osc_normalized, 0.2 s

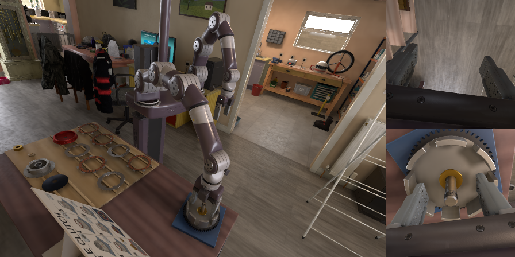R 568 -312 78, -1 -1 -100, 99 11 -1, 73. L 333 108 238, 0 0 -100, 0 100 0, 94. Base. Camera 750 -718 665, -50 70 -51, 75 65 15

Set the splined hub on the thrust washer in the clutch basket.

[-0.021, -0.011, 0.198, 0.000, 0.000, 0.000, -0.93, 0.000, 0.000, 0.000, 0.000, 0.000, 0.000, -1.00, 0.000, 0.000, 0.000]
